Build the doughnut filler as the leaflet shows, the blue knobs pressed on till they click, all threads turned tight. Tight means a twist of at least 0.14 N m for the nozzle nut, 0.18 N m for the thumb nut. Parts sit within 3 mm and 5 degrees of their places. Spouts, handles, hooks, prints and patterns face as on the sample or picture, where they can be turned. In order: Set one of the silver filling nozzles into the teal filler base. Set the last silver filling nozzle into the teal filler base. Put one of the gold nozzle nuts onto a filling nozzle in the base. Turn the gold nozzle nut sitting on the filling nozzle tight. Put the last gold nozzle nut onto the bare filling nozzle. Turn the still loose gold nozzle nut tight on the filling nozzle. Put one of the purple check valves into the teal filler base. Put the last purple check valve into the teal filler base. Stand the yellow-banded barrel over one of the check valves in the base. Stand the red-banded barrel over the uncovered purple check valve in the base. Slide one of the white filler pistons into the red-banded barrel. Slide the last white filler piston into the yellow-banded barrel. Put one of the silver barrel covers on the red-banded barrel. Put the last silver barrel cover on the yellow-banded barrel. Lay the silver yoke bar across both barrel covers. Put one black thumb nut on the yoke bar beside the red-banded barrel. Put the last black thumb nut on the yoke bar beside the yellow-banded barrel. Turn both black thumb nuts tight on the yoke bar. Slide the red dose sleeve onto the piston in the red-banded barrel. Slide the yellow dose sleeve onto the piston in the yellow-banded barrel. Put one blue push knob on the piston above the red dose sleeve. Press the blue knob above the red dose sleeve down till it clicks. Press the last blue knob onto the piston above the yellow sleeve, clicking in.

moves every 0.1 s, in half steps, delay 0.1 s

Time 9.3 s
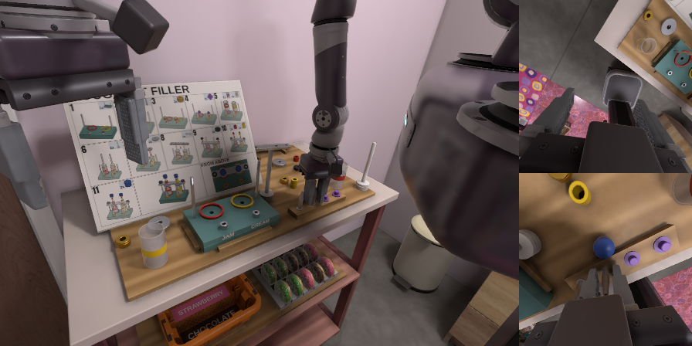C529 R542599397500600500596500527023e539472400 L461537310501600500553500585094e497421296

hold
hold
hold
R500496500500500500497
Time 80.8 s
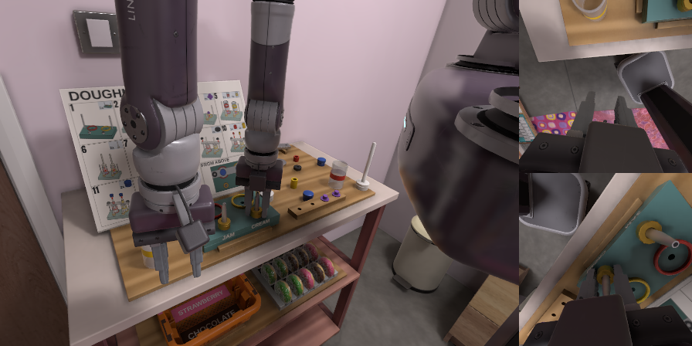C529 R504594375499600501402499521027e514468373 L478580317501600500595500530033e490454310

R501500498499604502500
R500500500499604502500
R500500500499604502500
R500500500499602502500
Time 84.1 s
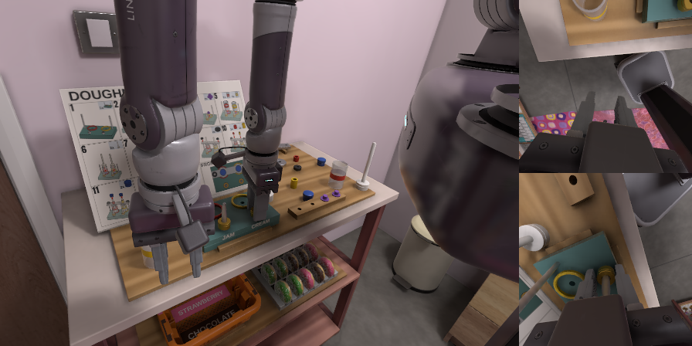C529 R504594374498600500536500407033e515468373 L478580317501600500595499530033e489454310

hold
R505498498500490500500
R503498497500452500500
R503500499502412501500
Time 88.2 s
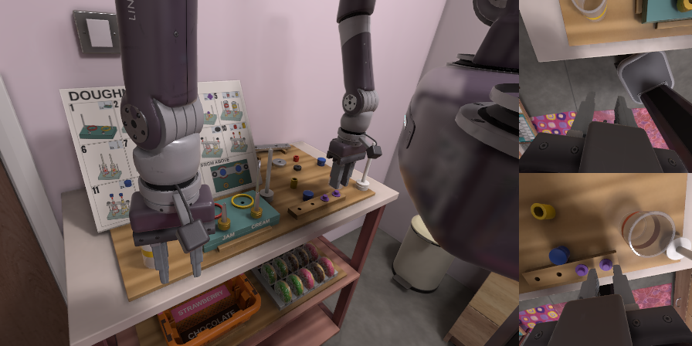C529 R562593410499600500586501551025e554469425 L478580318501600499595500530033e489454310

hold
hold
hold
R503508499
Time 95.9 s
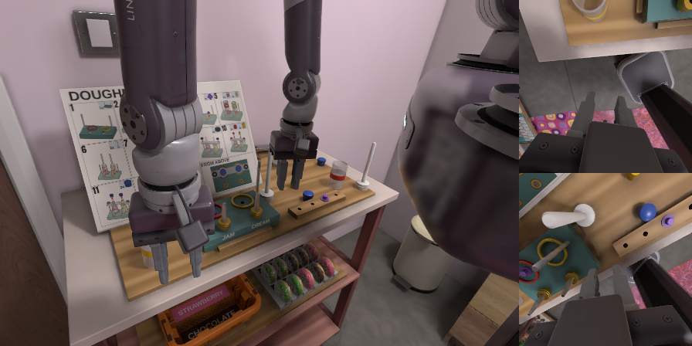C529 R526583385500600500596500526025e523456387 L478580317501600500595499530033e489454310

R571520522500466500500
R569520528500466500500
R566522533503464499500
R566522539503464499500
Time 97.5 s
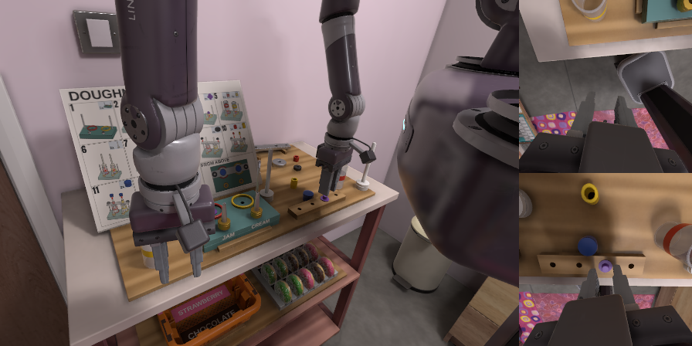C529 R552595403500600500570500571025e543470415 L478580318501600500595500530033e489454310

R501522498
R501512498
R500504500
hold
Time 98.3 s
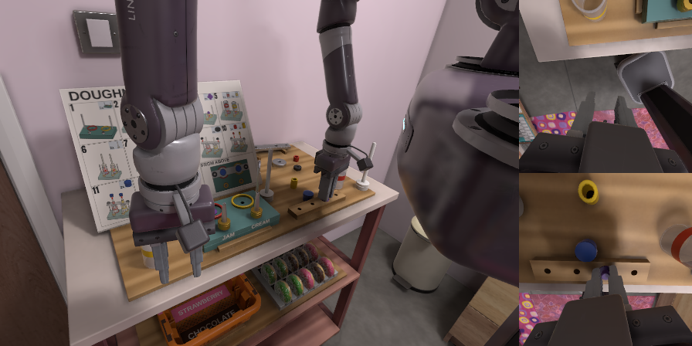C529 R552600403500600500570500572012e542475415 L478580318501600500595500530033e489454310

hold
R503496499
R501484498500500500497
R497470497500500500504
R480460491500490500500
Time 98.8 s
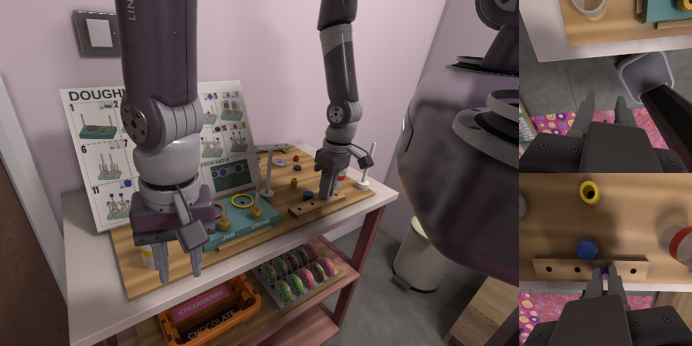C529 R552598403500600500569500572012e542474415 L478580318501600499595500530033e489454310

R461454483500478500500
R444456473500468500500
R434462467500464500500
R432468462500464500500
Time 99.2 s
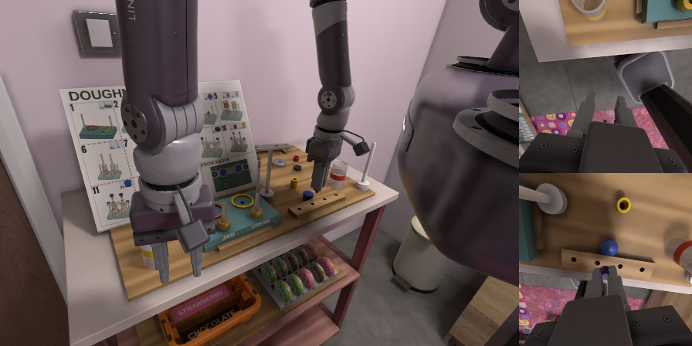C529 R541588398500600501553499585012e534462404 L478580318501600499595500530033e489454310

R432470460500462500500
R432470460497462501500
R432470462497462501500
R430470465500462500500
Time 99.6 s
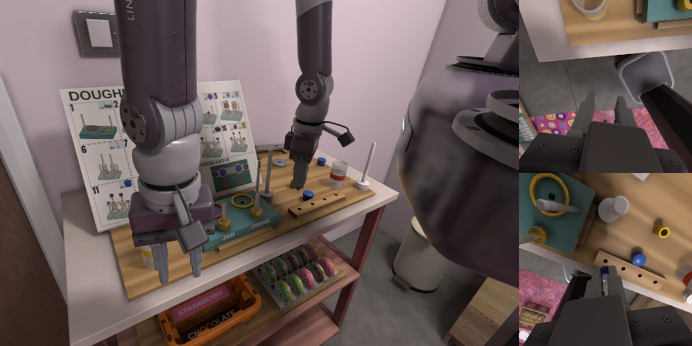C529 R526581390500600501528499596012e527455390 L478580317501600500595500530033e489454310

R428470469500462500500
R427470477497462501500
R426472490499462502500
R426476500500464500500
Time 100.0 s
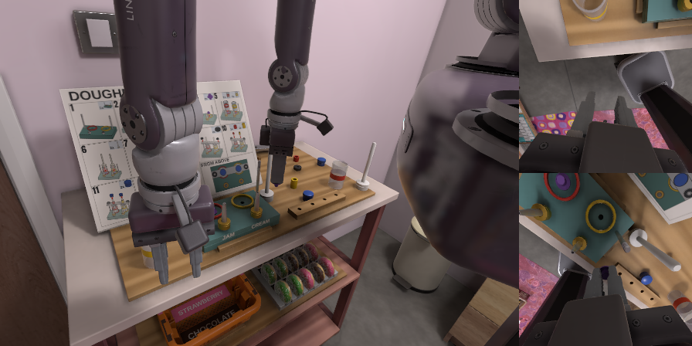C529 R511576384500600500501500600012e524450381 L478580317501600500595499530033e489454310

R431486507500468500500
R445518511500474500500
R458548512501480503500
R471558511501486503500
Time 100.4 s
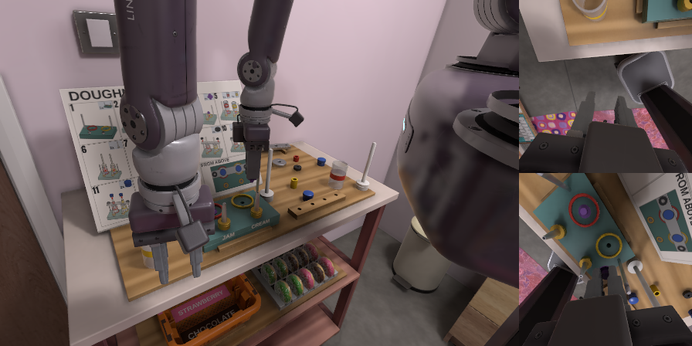C529 R500577386501600500482500598012e522452379 L478580317501600500595500530033e489454310

R481552509499492502500
R491530505499496502500
R499510502
hold
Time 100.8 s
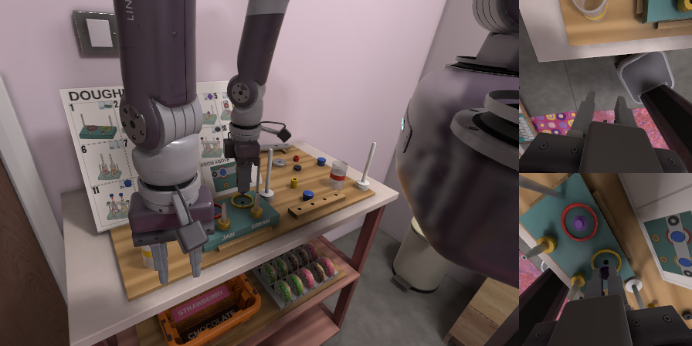C529 R495586387500600500476500597012e518463381 L478580318501600500595500530033e489454310

hold
R502510501
R502522501
R502526501
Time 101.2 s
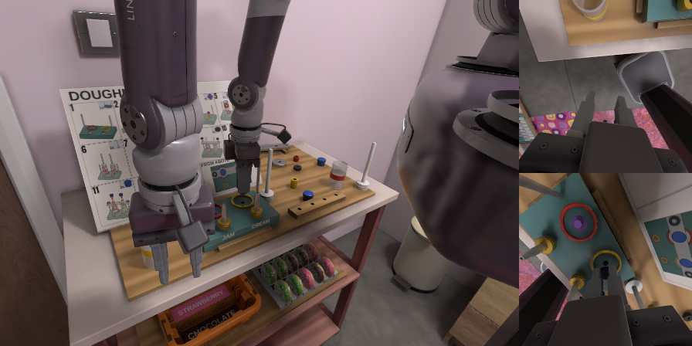C529 R495587387500600500476500597012e518464381 L478580317501600500595500530033e489454310

R502522501
R503518499502500501500
R503516499
R503516499
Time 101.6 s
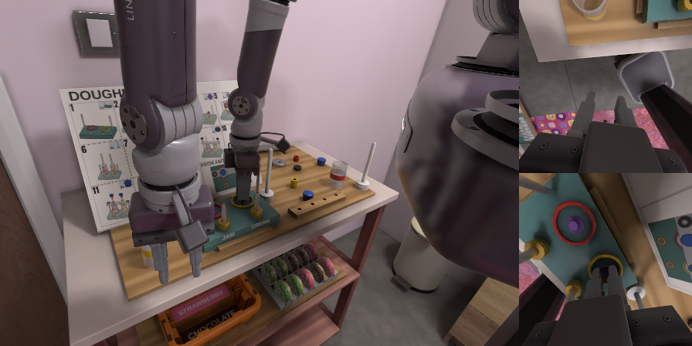C529 R495593387500600501476499597012e517469381 L478580317501600500595500530033e489454310

R503514499
R502508501
hold
hold
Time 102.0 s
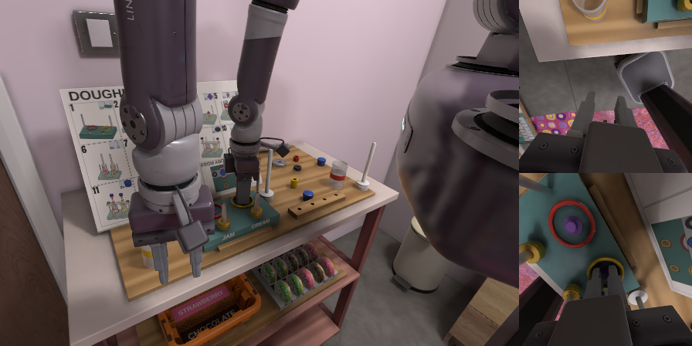C529 R495595388499600501476499597012e517472381 L478580317501600500595500530033e489454310

R503500499
R503500499500500500510
R503500499500500500504
R503498499 L500498504501500503526
R502486501 L486494522
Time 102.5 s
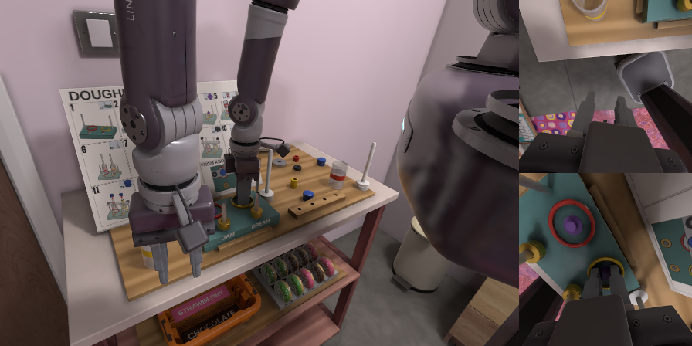C529 R496595387500600500477499597016e517472381 L478580317501600500595499530033e489454310

R502468501 L470492544500502500500
R506448507 L454490565
R510432517 L445492581500502500500
R519416528 L441498586500504500500
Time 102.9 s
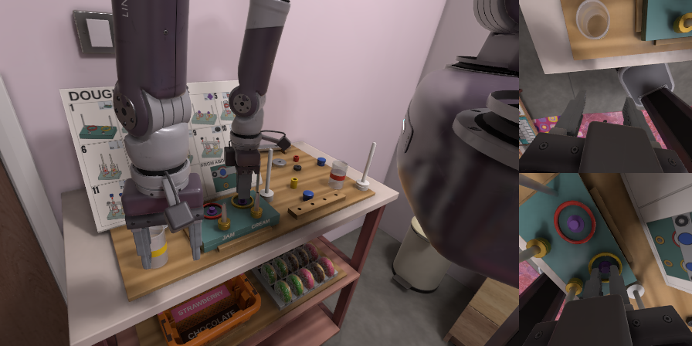C529 R496587389499600501477499597016e519462382 L470579328500600500596500529059e489456316

R526408535500500500540 L444504583
R533414538500500500540 L453508569
R542430544499500497538 L466508548
R557458551 L482504527
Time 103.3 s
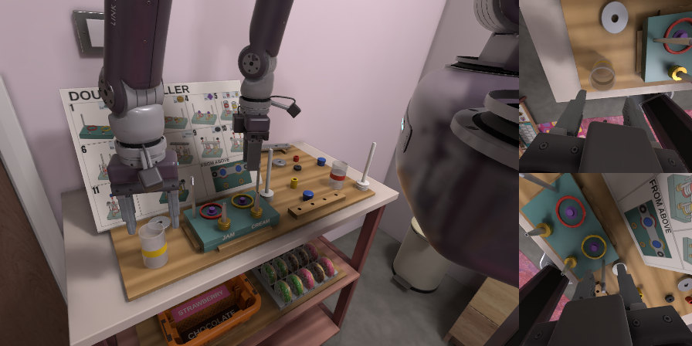C529 R501569396499600501477499597059e528446387 L459581344501600499596499527059e487464322

R569486556 L496500509
R583508556500506500500
R593518551500510500500
R598522545501518498500
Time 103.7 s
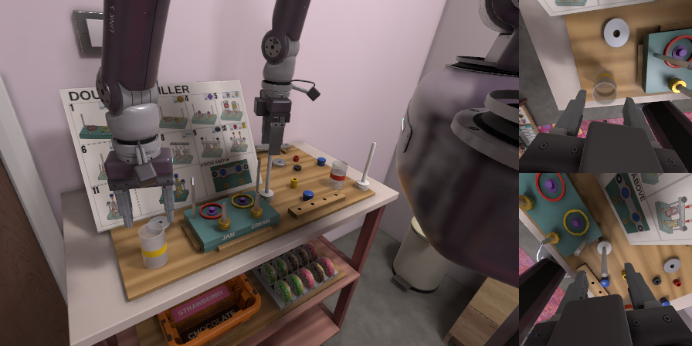C529 R516568408499600500479500598058e536444398 L457581346501600499596500527059e486465322

R601522539501524498500 L501498498500502500500
R601522533500526500500
R602522531502528501500
R603524529502528501500
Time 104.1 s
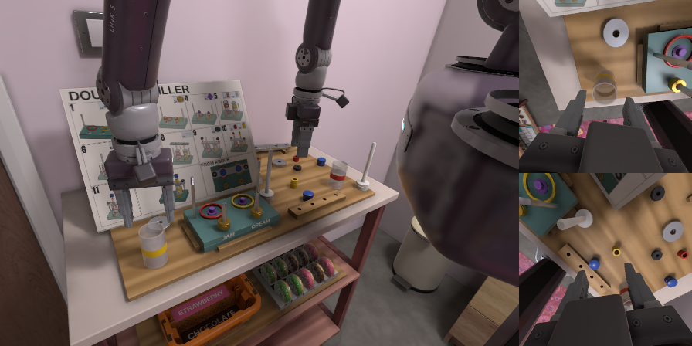C529 R534572416500600500493500600058e543446407 L457581346501600499596500526059e486465322

R603524529500526500500
R600522530500526500500
R593520532501526498500
R575518528501522498500
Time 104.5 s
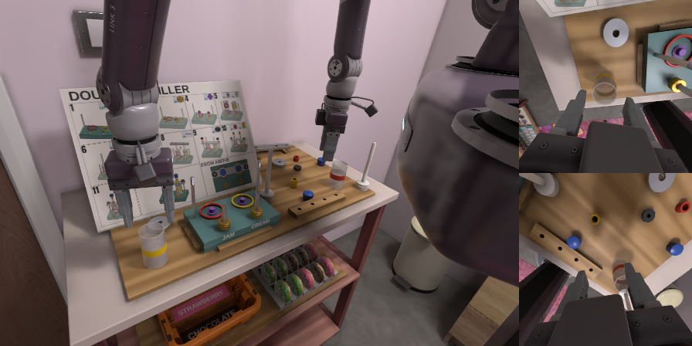C529 R555577423499600500512500599058e558450420 L457581346501600499596500526059e486465322

R556514522501516498500
R532506512501510498500
hold
hold
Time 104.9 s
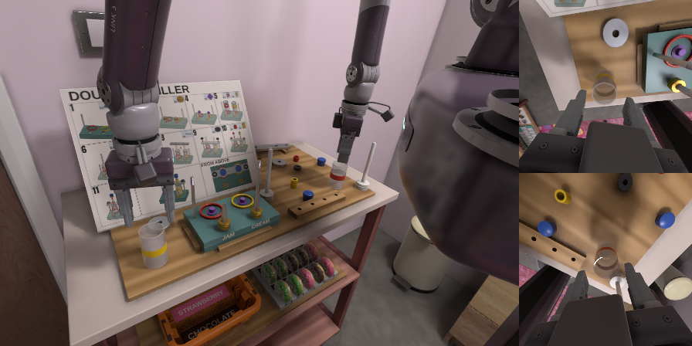C529 R567580429500600500525500597058e569453426 L457581347501600499596500526059e486465322

hold
hold
hold
hold
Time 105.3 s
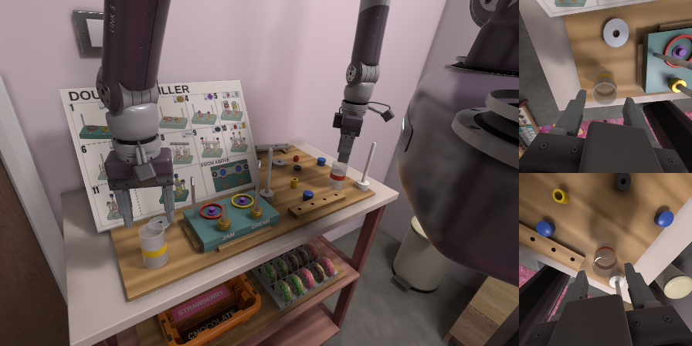C529 R567580429500600500525499597058e569453426 L457581346501600499596500526059e486465322

R500498496 L500498496
hold
hold
hold
L501520498
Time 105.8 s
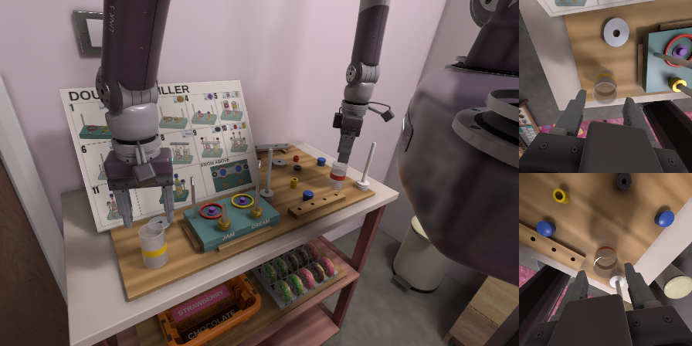C529 R567580428500600501525499597058e568453426 L457581346501600499596500526059e486465322

L501542498
L502550496
L501546498
L501530498
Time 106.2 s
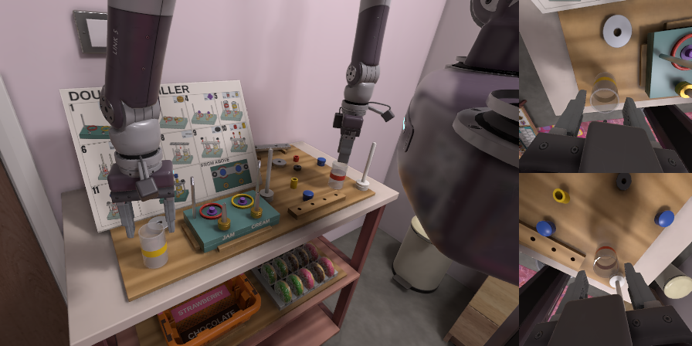C529 R567580429500600501525499597058e568453426 L457588346501600499596499526059e485471323

L501512498
hold
hold
L501498498502500501484
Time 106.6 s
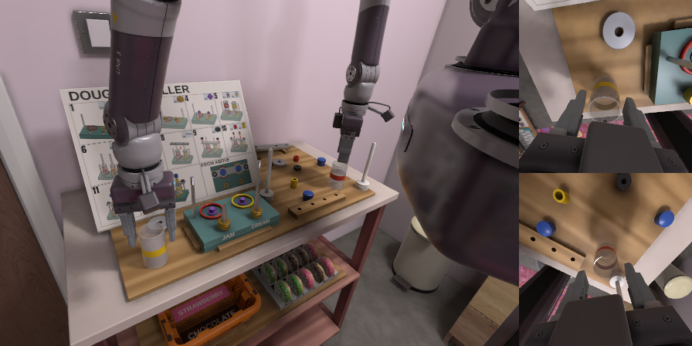C529 R567580428500600501525499597058e568453426 L457592346501600499596500526059e485475324

hold
hold
hold
L500492496
L502480496
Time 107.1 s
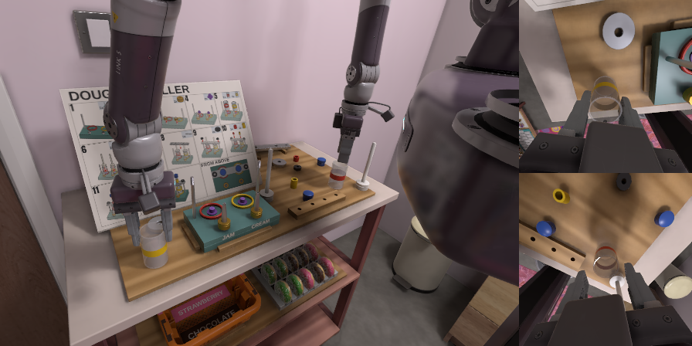C529 R567580429500600500525499597058e568453426 L457592346500600500597500526045e485474323

R501498498 L512462498500502500500
L530444502500508500500
L551434509500516500500
L570430519500522500500
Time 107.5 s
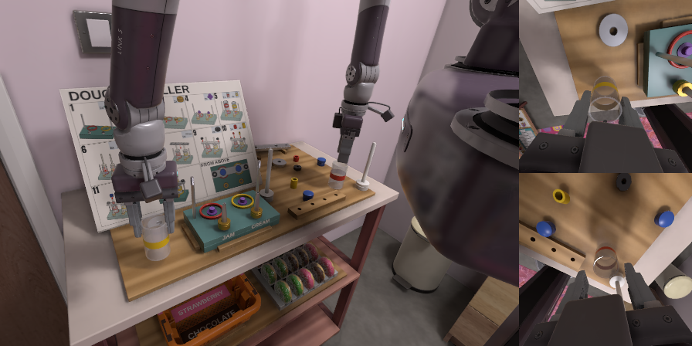C529 R567580429500600500525499597058e568453426 L461583347500600500597500523045e489463324

L578428532498528499500
L575428543498530499500
L568436560498534499500
Re496500514 L564450574499536497500e532480516
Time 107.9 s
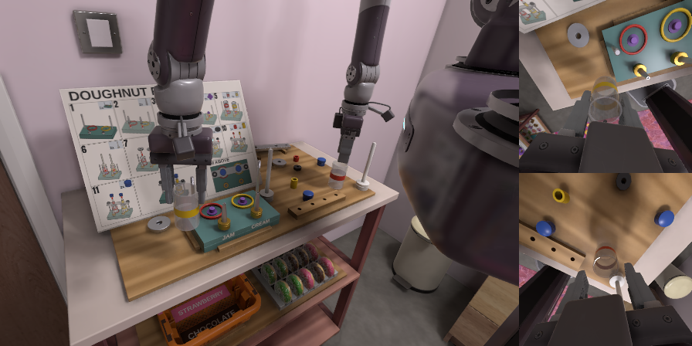C529 R567580429500600500525499597058e568453426 L476569355499600499600501503045e501450328

Re495500511 L560472583501534498500e544498539
L557500590500526500500
L555526589500516500500
L551542583
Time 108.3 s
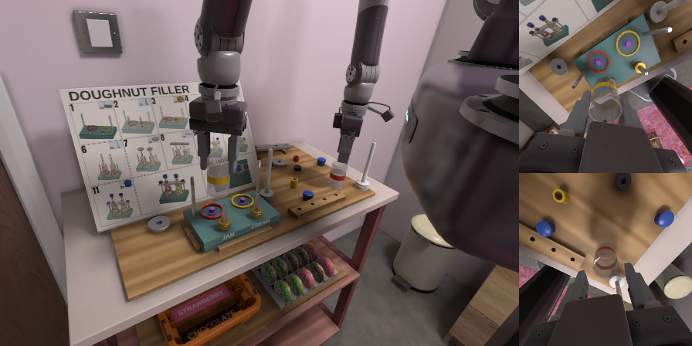C529 R567580429500600500525500597058e568453427 L488565373499600498598500481045e510454338

L547548568
L539542550
L527528529503500499500
L512512512
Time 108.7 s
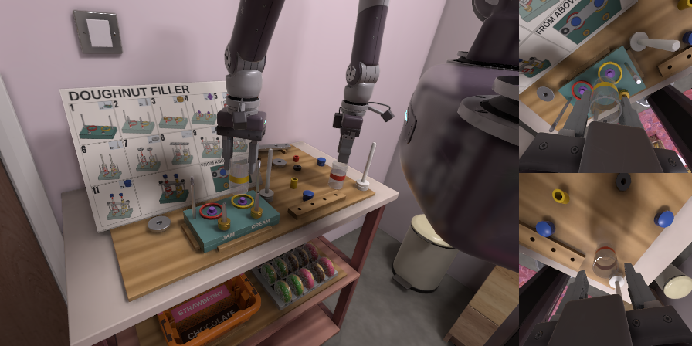C529 R567580429500600501525499597058e568453427 L496574385499600498598500480045e514463344

hold
hold
L501498498
L501508498
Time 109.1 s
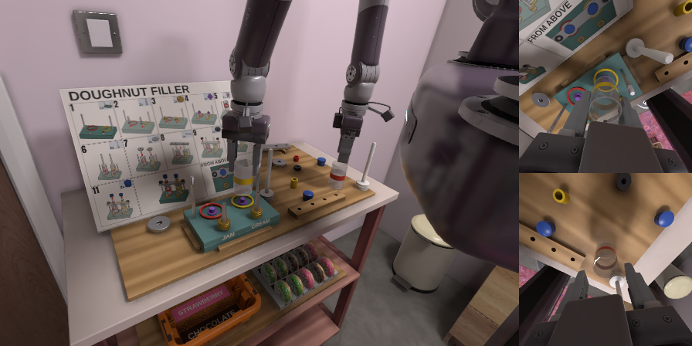C529 R567580429500600501525499597058e568453427 L497575387500600499598500480045e514465345

L501526498
L501534498
L501528498
L501520498
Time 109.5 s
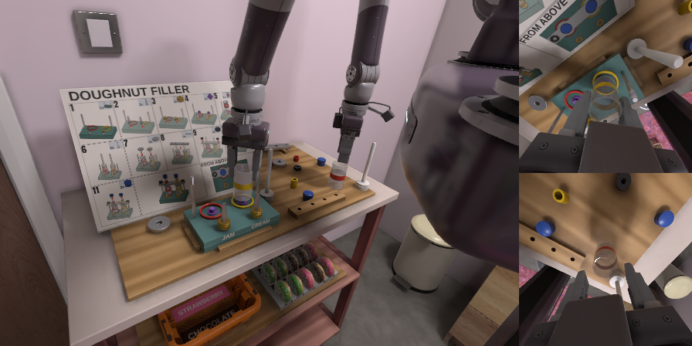C529 R567580429500600500525499597058e568453427 L497580387500600499598500480045e514469346

L502518496
L502514496
hold
hold
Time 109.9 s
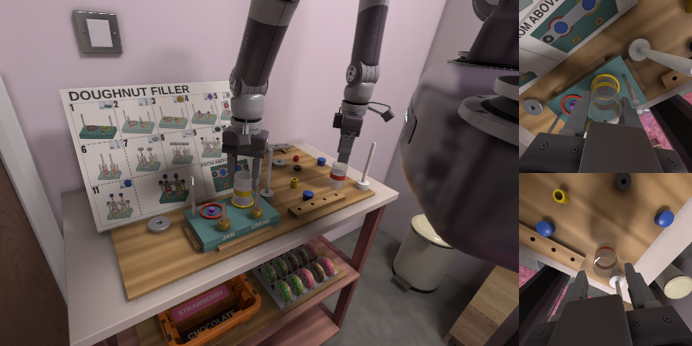C529 R567580429500600501525499597058e568453427 L498584387500600499598500480045e514473347

L500500496501502498509
hold
L502500496500500500500
hold
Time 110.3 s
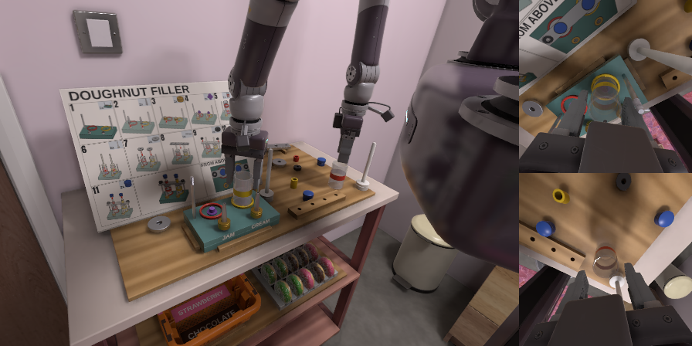C529 R567580429500600500525500597058e568453427 L497584387501600499598499479054e514473346

R502502496 L501496498
R501518498 L501488498
R500538500 L499478497
R500548500 L502468496
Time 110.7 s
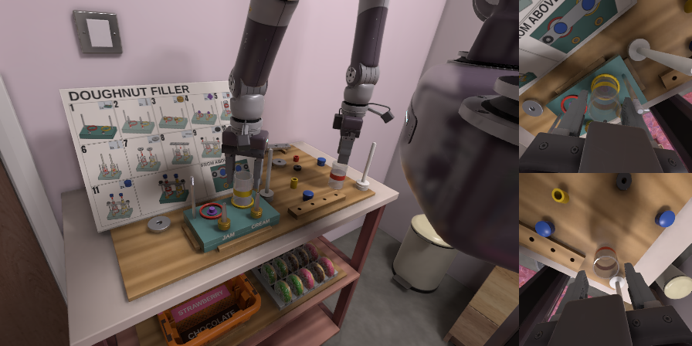C529 R567582429500600500525499597058e568455427 L497584387500600499598500479054e514472346

R501546498 L498460495
R502528496 L489454480
R502510496502500501484 L477454464
L461460444
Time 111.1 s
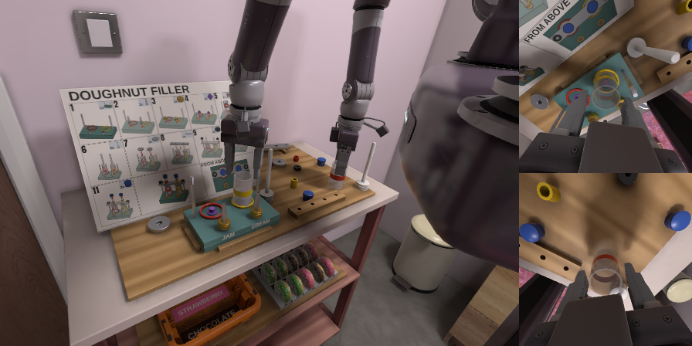C529 R567591429500600500525500597058e567464430 L496575385500600500598500479054e513462343

R500498496 L450466428
L445472420
L442476418
L442490418
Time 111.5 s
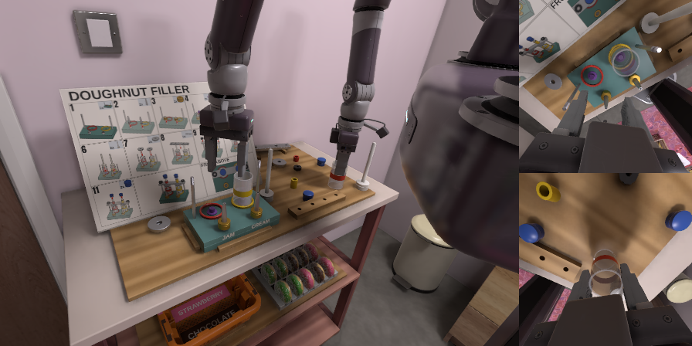C529 R567591429500600501525499597046e567464430 L486568371501600500598499479054e505453334

R501496498 L443504416499500502500
R501484498 L444518419
R498470495 L444528419
R480460485 L442532418
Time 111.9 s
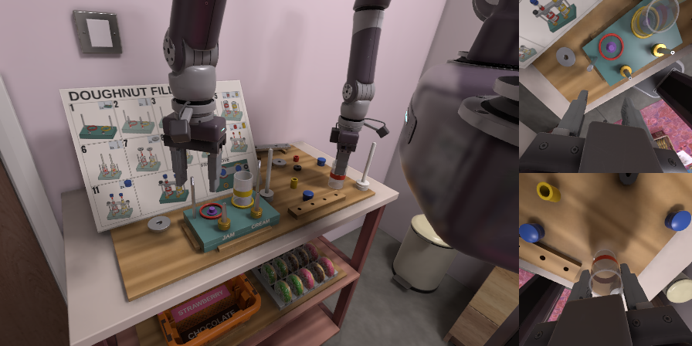C529 R567589429500600501525499597046e567461429 L474570354500600500598500479054e496453326

R459458469 L443534421
R439458450500498500500 L445534421
R428464434 L449530428
R426466424 L461526439
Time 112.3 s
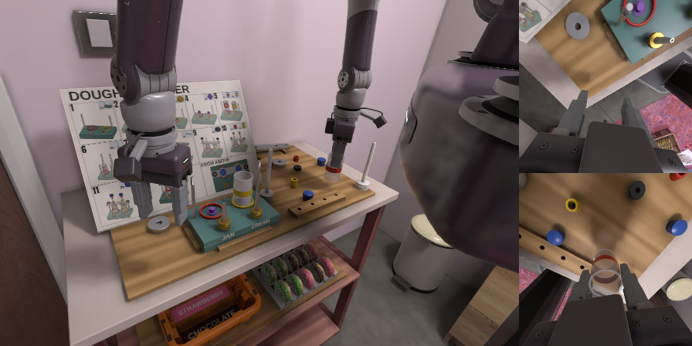C529 R559582423500600501524499597046e559455423 L464576340500600500598500479054e489457319

R428466421 L470520454
R431468418497498501500 L483510475
R434468417
R433468419
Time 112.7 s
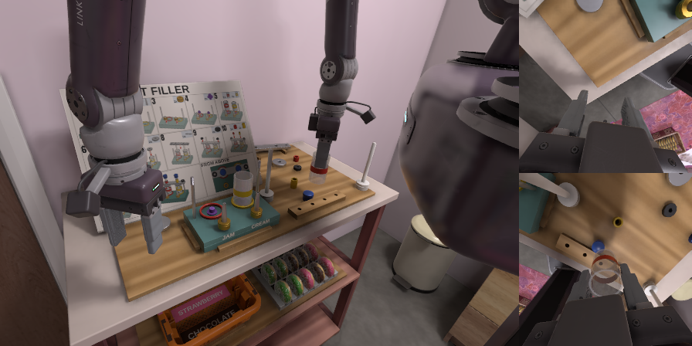C529 R544575407501600502524498597046e542448408 L457580331500600500598500479054e484460314

R430468420498498504500 L503498499
R427468422
R426468429
R435474444
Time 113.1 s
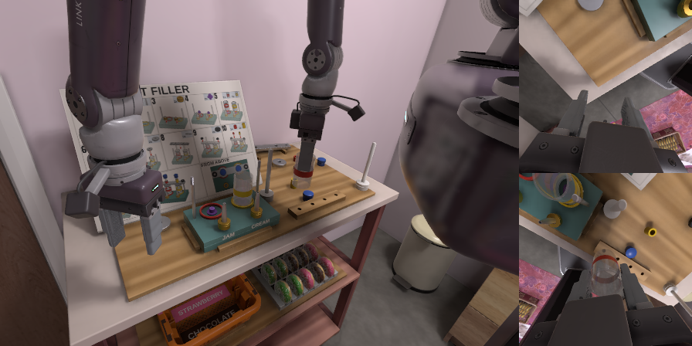C529 R527568387499600501522499597046e531440383 L457580331500600500598500479054e484460314

R445480461498498499500
R452482470
R447484472
R428488469
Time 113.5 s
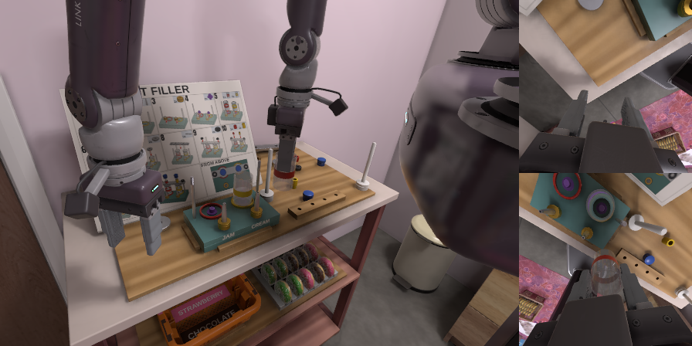C529 R516564379500600500522500598046e528438375 L457580331500600500598500479054e484460314

R407492468501498503500
R396498479
R394512493499498502500
R404534506
